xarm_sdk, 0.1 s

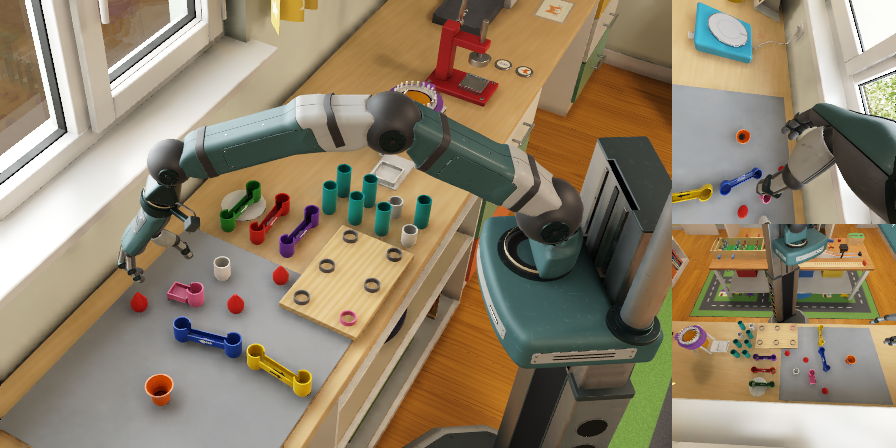R 726 -45 400, -33 -15 -93, 92 17 -35, 78, tips 15 0 125, 21 94 125, 4 94 125. Base. Camera 586 1062 1573, -11 -71 -70, -99 10 5
arm.set_servo_cartesian([726.0, -45.2, 400.2, -159.2, 4.9, 102.2])
arm.set_gripper_position(694)
arm.move_thumb(15.1, 0.3, 124.7)
arm.move_index(21.2, 93.8, 125.4)
arm.move_middle(4.1, 93.5, 125.4)
base.move(0.0, 0.0, 0.0)

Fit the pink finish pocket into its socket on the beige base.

arm.set_servo_cartesian([725.6, -45.1, 378.5, -159.2, 4.8, 102.2])
arm.set_gripper_position(696)
arm.move_thumb(15.2, -0.2, 124.4)
arm.move_middle(4.1, 93.4, 125.4)
